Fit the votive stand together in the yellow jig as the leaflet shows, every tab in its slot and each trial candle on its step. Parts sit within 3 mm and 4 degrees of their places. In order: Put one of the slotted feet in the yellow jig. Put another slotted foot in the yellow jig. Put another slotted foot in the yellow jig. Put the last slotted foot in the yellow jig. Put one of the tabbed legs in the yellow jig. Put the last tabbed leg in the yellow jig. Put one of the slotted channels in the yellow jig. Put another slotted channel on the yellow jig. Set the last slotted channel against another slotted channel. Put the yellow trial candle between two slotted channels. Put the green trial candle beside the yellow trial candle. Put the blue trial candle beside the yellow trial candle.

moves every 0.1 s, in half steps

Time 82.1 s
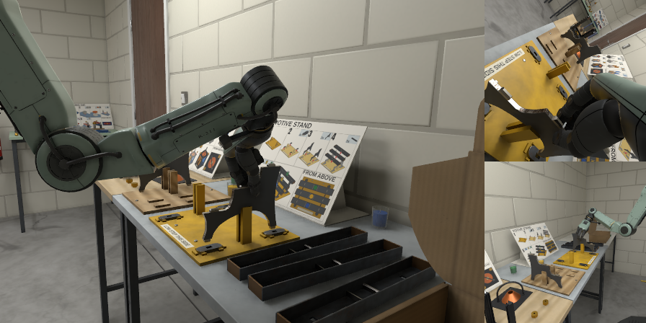C510 R502553448529592524447495585001t522544649i532564650m509566649r486552567e426528397

R500496500501502496500
R502496500499504496500
R502498500
R500504500500500498500
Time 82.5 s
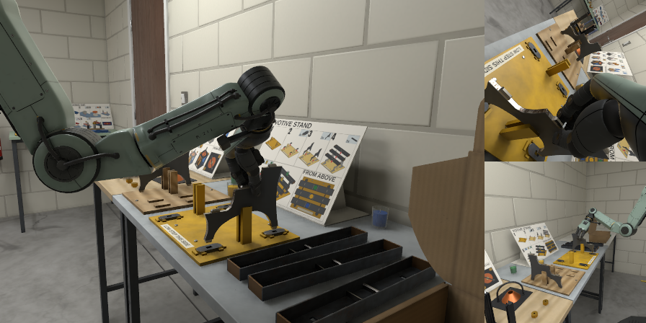C510 R503554449532592523449496586001t522544649i532564650m509566649r486552567e425529397

R498512498500500498500
R498514498t496535484
R498512498
R500504498
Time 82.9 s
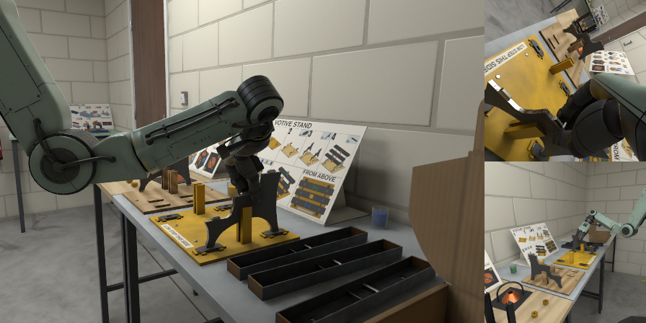C510 R503557449532592524449496586001t522545649i532564650m509566649r486552567e423530397

R500498498
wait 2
R500500498t497518494i497491497m499493497
Rt500499500i500499500m500499500
R500498498i500501500m500501500
R502494498
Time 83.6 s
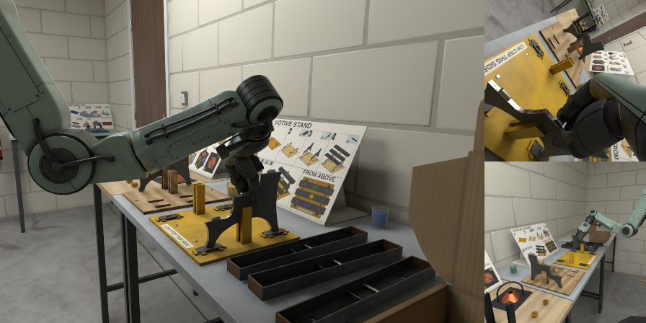C510 R503557449533591524449496586005t522542649i532566651m509567650r486552567e423530397

R500478498t500500499i500500499m500501499
R498458500i500500499
R493434505t500495500i500504499m500504499r500500501
R484416516t499493500i499510500m500508500r500498505
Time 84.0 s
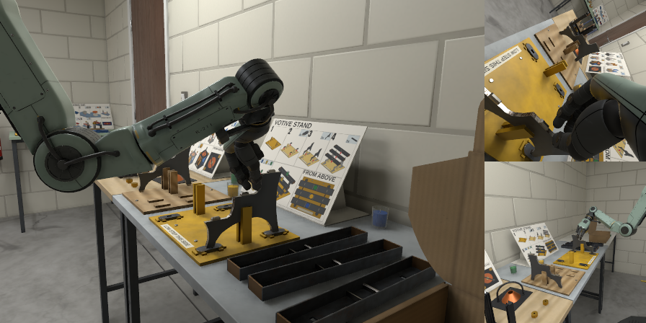C510 R502548449533591523449497586007t522542648i532567650m509569649r486552567e426528398

R468418532500500500500t498492500i499511500m499509500r500498506
R453428548500500498500m499506501r500499506
R440446561502500498500t499498500i499503500r500499507
R433462568502500498500t499500500r500499506
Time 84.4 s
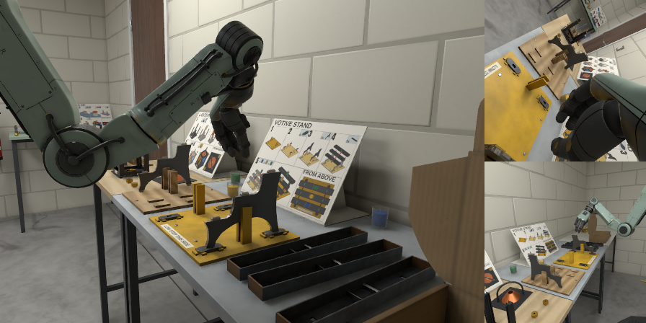C510 R493532459534591524449497586024t520534648i531578650m508578650r487550575e425528402

R428474571502498498500r500498505
R428484575502498498500
R428492575504500497500
R428494575
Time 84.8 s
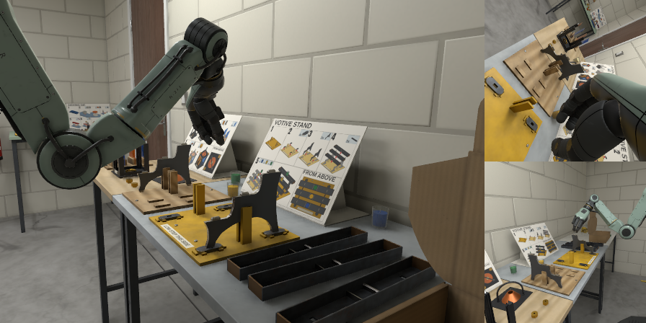C510 R477527475537590525449497586024t519535648i531578650m508578650r487548579e417531408

R429496577502500498500
R433496580502498498500
R437496582502498498500
R440496585
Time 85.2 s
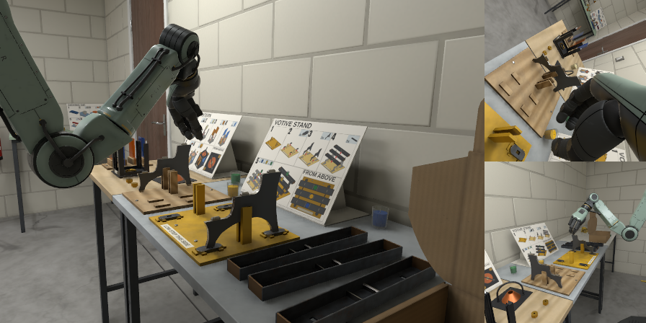C510 R462526493538589525449498586024t519535648i531578650m508578650r487548580e411531414

R444496587
R448494588502498502500
R452494590499498504500
R455494595499498506500
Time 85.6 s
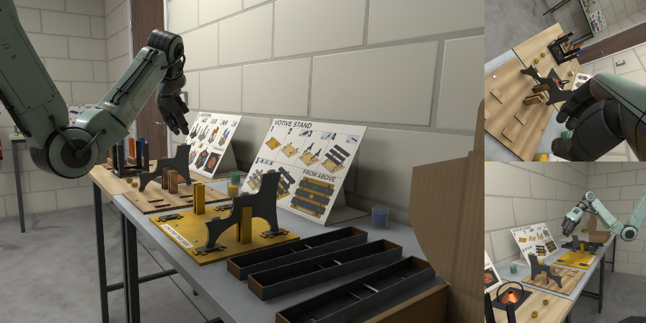C510 R450525513537590525448498586024t519535648i531578650m508578650r487548580e409529424

R459494597499496508500
R463496596497496506500
R465496598497498506500
R467500599499498508500
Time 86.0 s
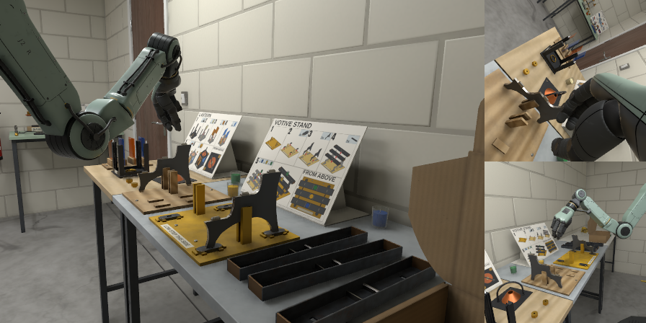C510 R441525535532592523447498585024t519535648i531578650m508578650r487548580e409522439

R467510597499498506500
R469522595499498504500
R472540589499498504500
R474558577
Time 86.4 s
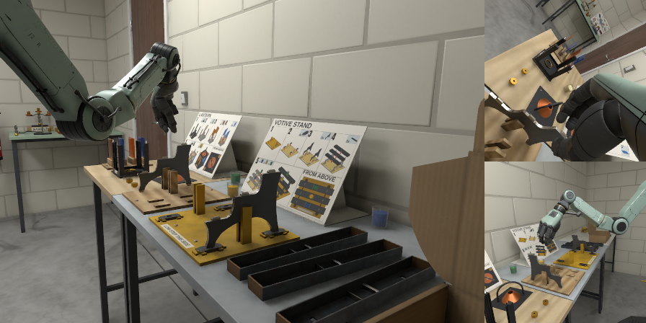C510 R433530556528594521446498584024t519535648i531578650m508578650r487548580e408514451

R483574556502500502500
R489582537
R496570518
R501548504
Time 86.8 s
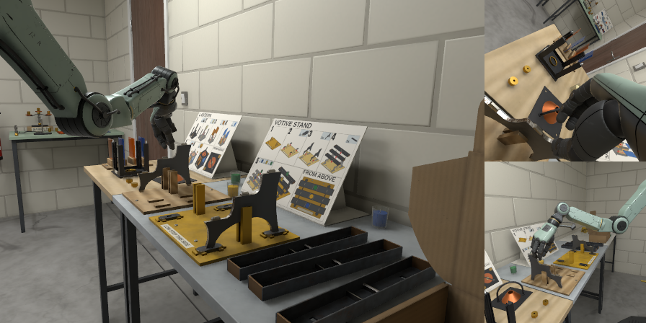C510 R430546566527594520446497584024t519535648i531578650m508578650r487548580e406513453

R502526498
hold
R502500500
hold
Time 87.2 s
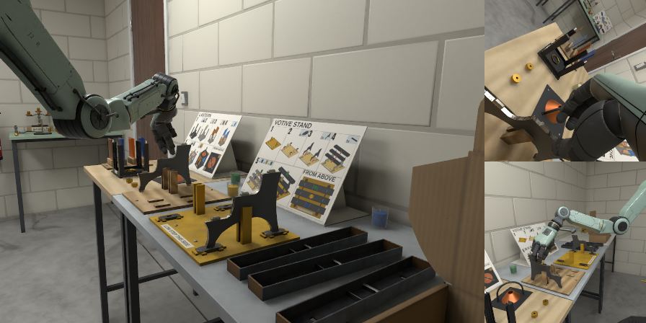C510 R430549565527594521446497584024t519535648i531578650m508578650r487548580e406514452

hold
hold
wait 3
R502500498
hold
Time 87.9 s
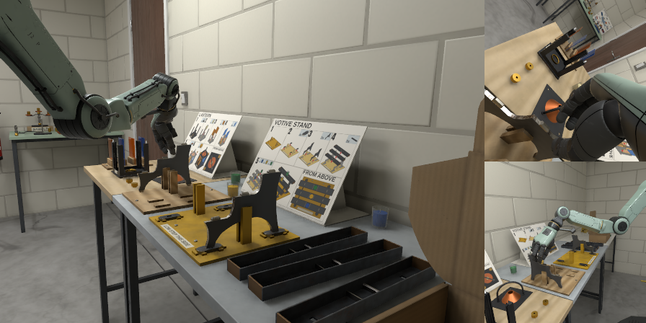C510 R431549565527594521446497584024t519535648i531578650m508578650r487548580e406514452

R500500500
hold
R500502500
R498516500498500500500
R498532498
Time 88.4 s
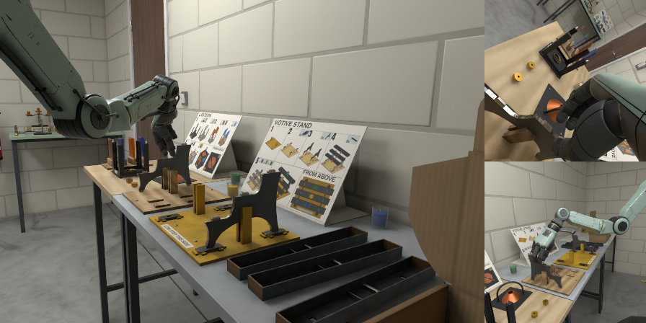C510 R430552565527594520446497584024t519535648i531578650m508578650r487548580e406514452

R498538498
R500536498
R500522500
hold
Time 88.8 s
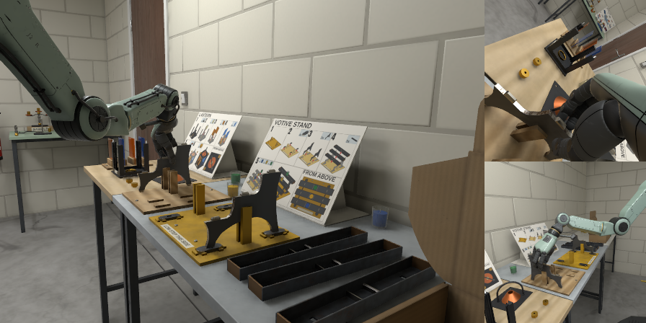C510 R430558565527594520446497584024t519535648i531578650m508578650r487548580e405515451

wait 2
Rt500501500m500498500
Rt500504500i500496500m500495500
Rm500495500
Rt500504500i500496500m500495500
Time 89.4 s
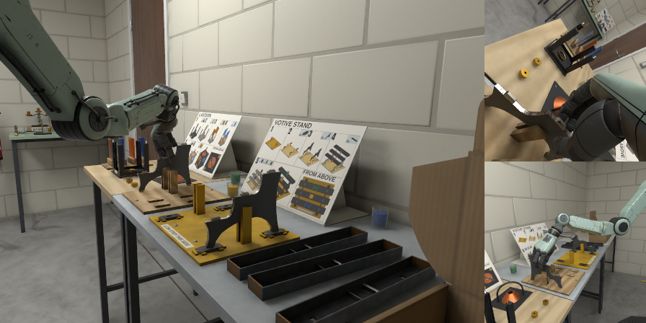C510 R430558565527594520446497584017t520538649i531575650m508574650r487548580e405515451

Rt500504500i500496500m500495500
Rt500504500i500496500m500495500
Rt500504500i500496500m500494500
Rt500504500i500496500m500494500
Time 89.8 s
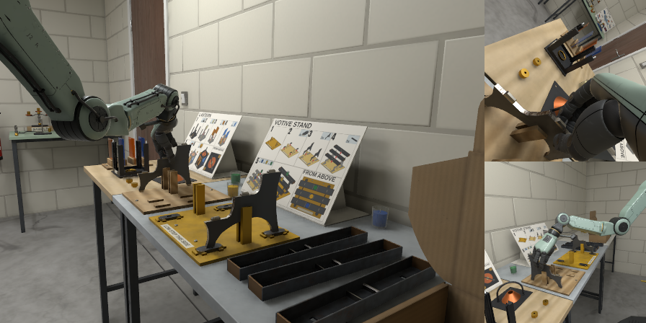C510 R430558565527594520446497584008t520542649i531571650m508568650r487548580e405515451

Rt500504500i500496500m500499499
R500500498t500499500i500495500m500500499
Ri500495500
Rt500507498i499498499m500495498
